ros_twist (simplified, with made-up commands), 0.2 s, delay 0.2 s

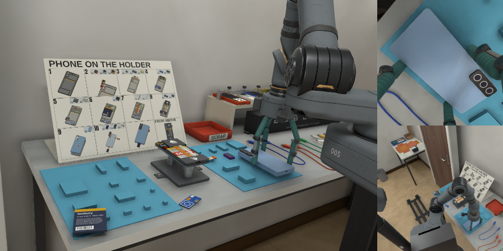R 85 -336 22, 0 -1 -100, 96 26 -1, 107. Base. Camera 647 439 390, -34 -89 -30, -94 32 10

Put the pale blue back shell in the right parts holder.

twist: {linear: {x: 0.001, y: 0.001, z: -0.032}, angular: {x: 0.00, y: 0.00, z: 0.00}}
gripper: {position: 0.098}
cmd_vel: {linear: {x: 0.000, y: 0.000}, angular: {z: 0.00}}
